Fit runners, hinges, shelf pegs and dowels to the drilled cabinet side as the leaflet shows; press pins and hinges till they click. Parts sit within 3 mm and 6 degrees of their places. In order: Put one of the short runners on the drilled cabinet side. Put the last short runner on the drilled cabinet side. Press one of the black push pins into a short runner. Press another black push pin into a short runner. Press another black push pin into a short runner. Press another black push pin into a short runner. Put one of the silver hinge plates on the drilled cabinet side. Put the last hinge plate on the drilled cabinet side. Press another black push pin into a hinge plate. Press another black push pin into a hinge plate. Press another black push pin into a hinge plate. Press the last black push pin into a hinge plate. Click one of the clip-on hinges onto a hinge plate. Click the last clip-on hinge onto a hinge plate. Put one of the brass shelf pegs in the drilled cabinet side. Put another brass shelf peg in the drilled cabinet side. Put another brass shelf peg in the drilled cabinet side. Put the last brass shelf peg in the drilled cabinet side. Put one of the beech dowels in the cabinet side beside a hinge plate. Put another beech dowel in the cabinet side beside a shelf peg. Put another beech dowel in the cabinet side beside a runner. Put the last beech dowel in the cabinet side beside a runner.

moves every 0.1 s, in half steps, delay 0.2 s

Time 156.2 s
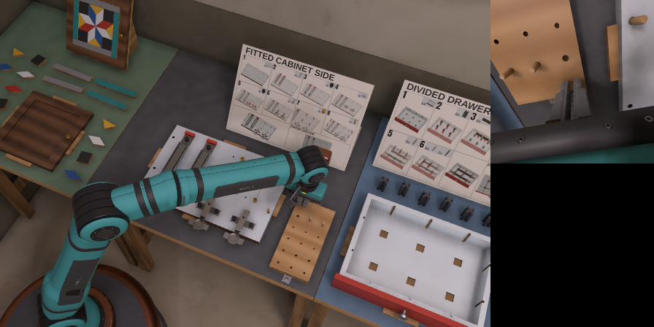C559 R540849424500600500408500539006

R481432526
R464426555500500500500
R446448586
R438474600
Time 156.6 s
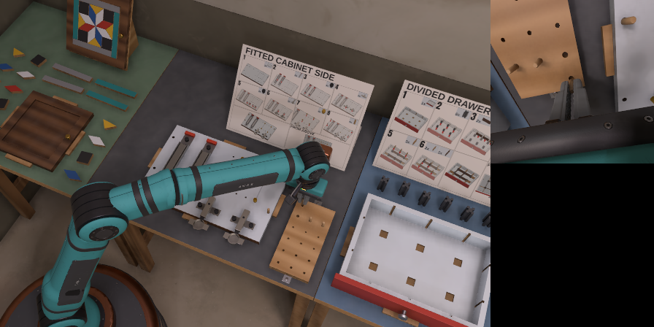C559 R540843425500600500408500539006

R440508597
R449530581
R467540553
R481538526
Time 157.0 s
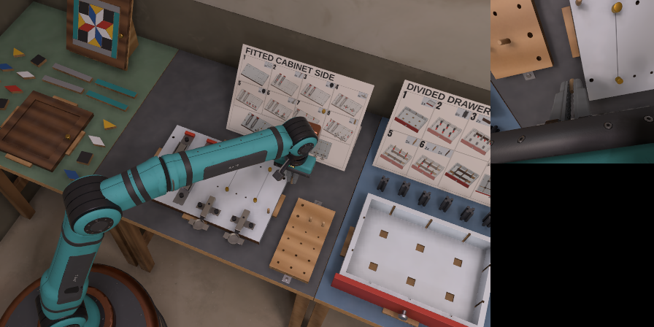C559 R531838440500600500408501539006

R492526509
hold
hold
hold
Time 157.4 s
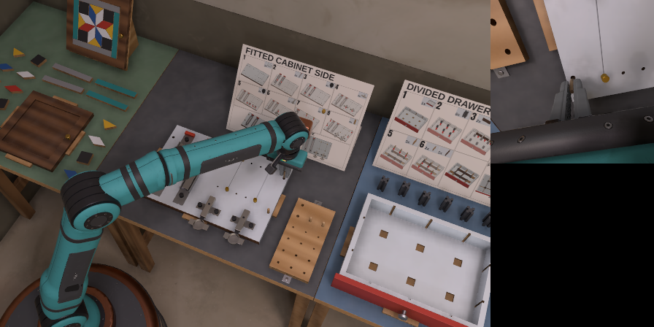C559 R527844447500600500408500539006

hold
R498500499
R498504499
R498508499
R498510499
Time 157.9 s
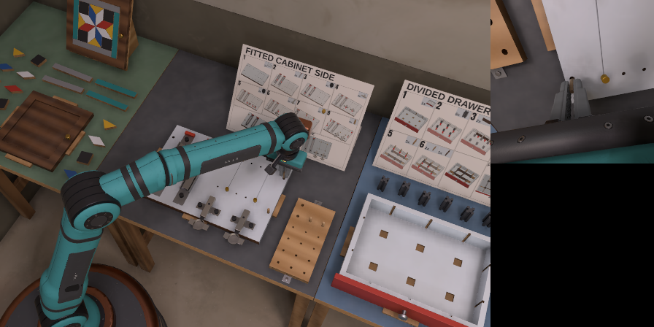C559 R527845448500600500408500539006

R498510499
R497512498
R498514499
R498514499
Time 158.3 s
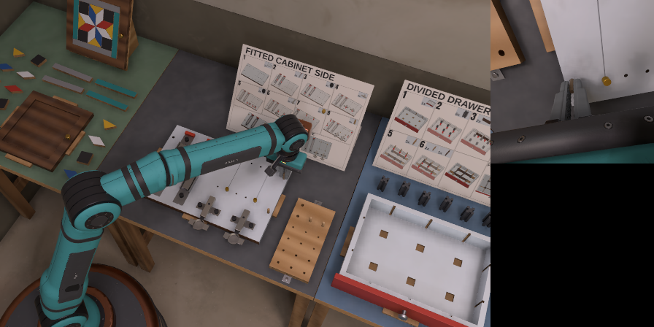C559 R527847448500600500408500539006

R498510499
hold
hold
R498500499500500500510
R498494499
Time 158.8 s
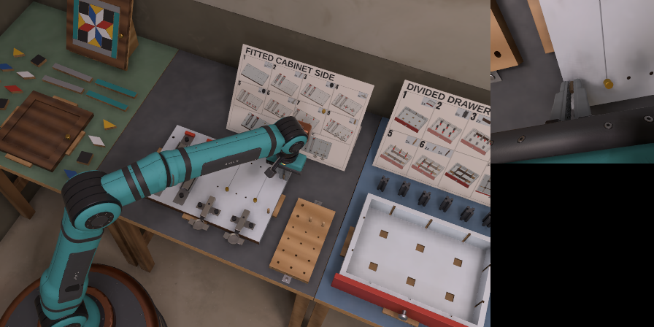C559 R527849448500600500408500539006

R498474499
R500452493
R513442466
R531448435500500500503
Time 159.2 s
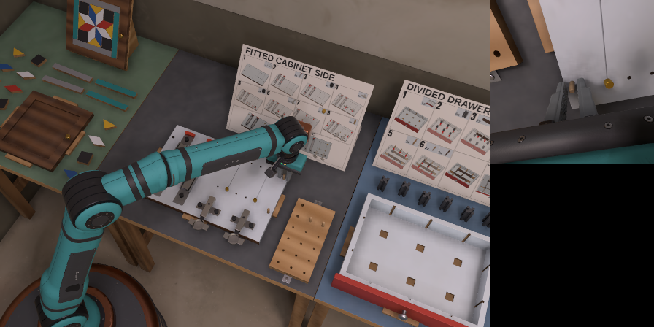C559 R527849448500600500408500539016

R547466407
R555482393
R558492388
R557496385
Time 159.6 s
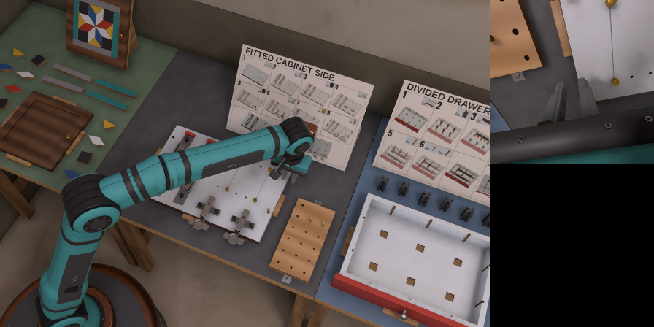C559 R531841439500600500408500539019

R552500394
R544502408
R533508431
R522510453
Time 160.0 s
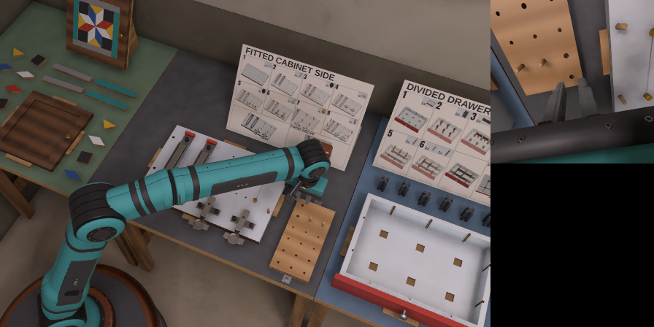C559 R540840421500600500408500539019

R510508474
hold
hold
hold
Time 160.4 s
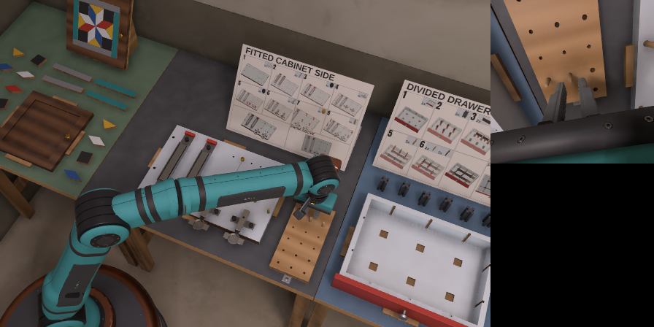C559 R545842411500600500408500539019

hold
R498512499
R498526499
R499536497
R499532497
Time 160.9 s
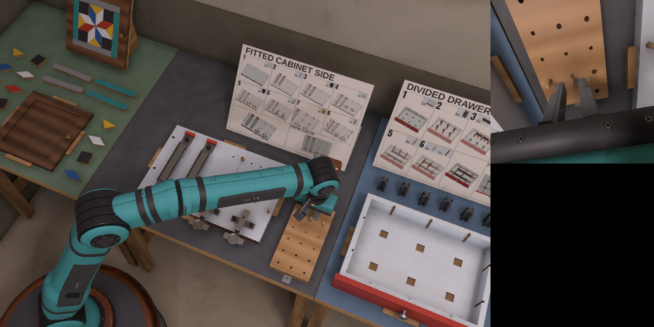C559 R545842411500600500408500539019

R498520496
R498510499
R498502499
hold
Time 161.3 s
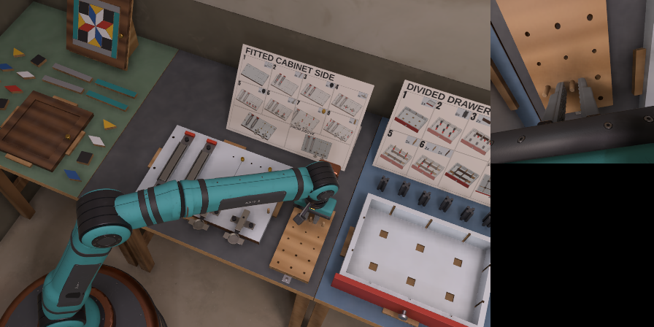C559 R545848411500600500408500539019

R498498499500500500481
hold
hold
hold
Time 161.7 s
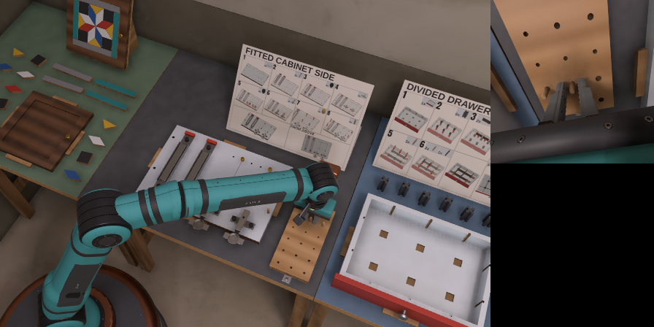C559 R546849411500600500408500539009

R498492499
R497470498
R490444501
R458426513
R421428526
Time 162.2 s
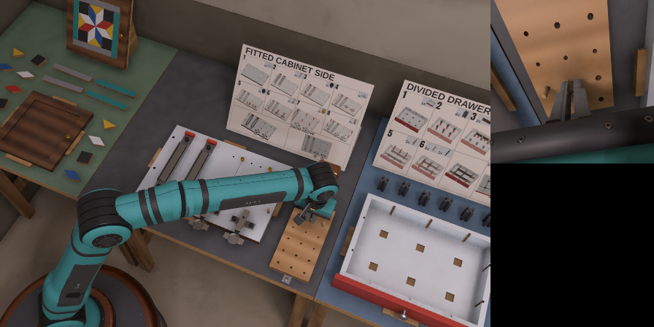C559 R546848411500600500408500539006

R388450539
R368472544
R362490548
R360496547
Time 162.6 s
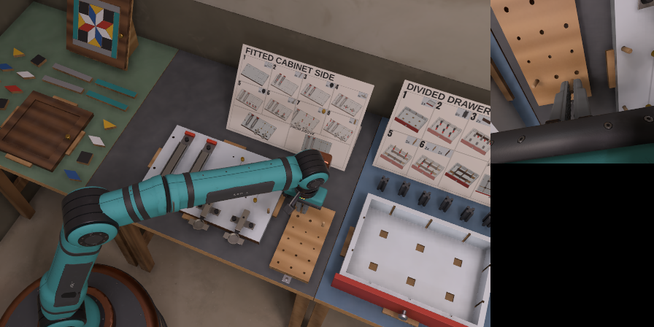C559 R536837415500600500408501539006

R359498548502500501500
R359498548
R359496548
R359496548
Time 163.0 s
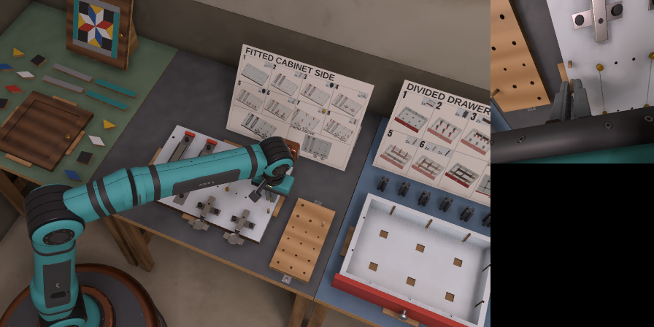C559 R513836423500600499408501539006

R359496548
R359498548
R359496548
R359496548
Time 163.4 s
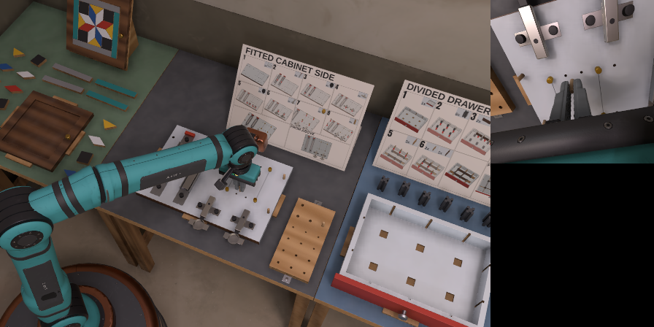C559 R490836432501600500408501539006

R359496548
R359496548
R359498548
R359498548
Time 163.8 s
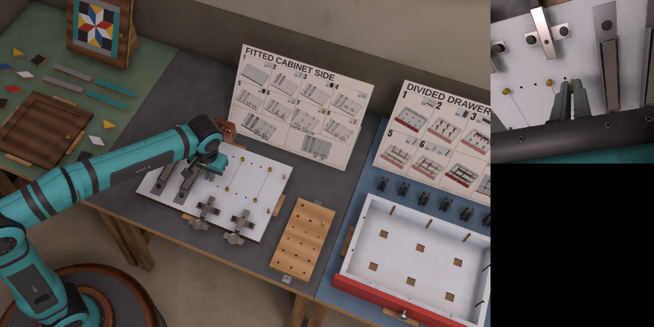C559 R466836440501600500408501539006

R359498548
R362500548
R373514545
R392528539
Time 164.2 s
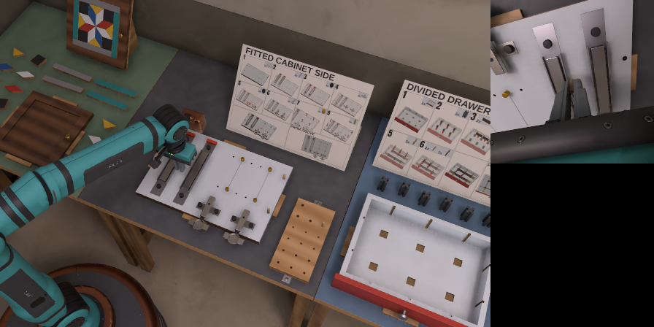C559 R443837449501600500408501539006

R427542527
R460542514
R484530504
R496514500
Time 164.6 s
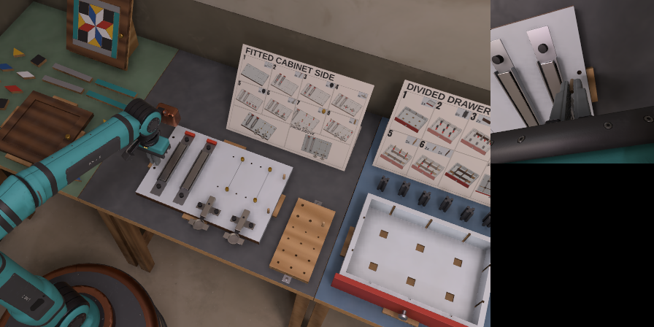C559 R424841456501600500408501539006

hold
hold
hold
hold
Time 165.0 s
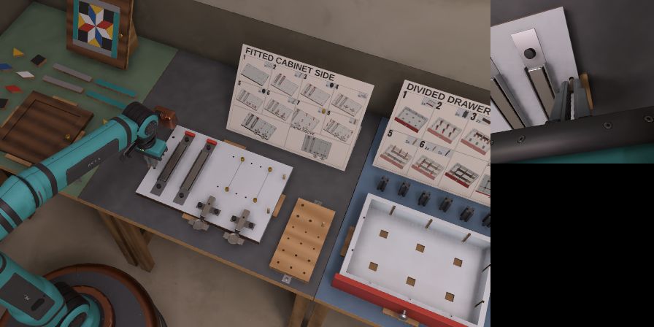C559 R423845456500600500408500539006

hold
R501498498
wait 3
R498502499
R497506501
R497510501
